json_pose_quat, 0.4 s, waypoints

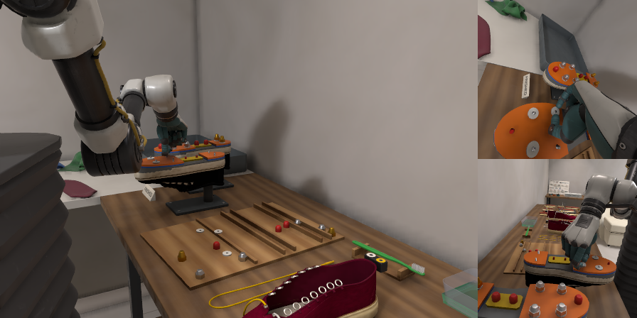R 604 -277 157, 0 0 -100, 99 -14 0, 7, tips 17 28 107, 19 57 108, 7 44 64, -10 42 57, -22 41 53. Base. Camera -530 -368 418, 97 -10 -24, -10 -99 -1
{"arm": {"position": [0.604, -0.277, 0.157], "rotation": [0.001, 0.756, 0.654, -0.001], "gripper": 0.007, "thumb": [0.017, 0.028, 0.107], "index": [0.019, 0.057, 0.108], "middle": [0.007, 0.044, 0.064], "ring": [-0.010, 0.042, 0.057], "little": [-0.022, 0.041, 0.053]}, "base": [0.000, 0.000, 0.000]}

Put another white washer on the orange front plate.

{"arm": {"position": [0.604, -0.277, 0.153], "rotation": [0.000, 0.756, 0.654, 0.001], "gripper": 0.000, "thumb": [0.017, 0.030, 0.105], "index": [0.019, 0.053, 0.106], "ring": [-0.010, 0.042, 0.058], "little": [-0.021, 0.040, 0.053]}}
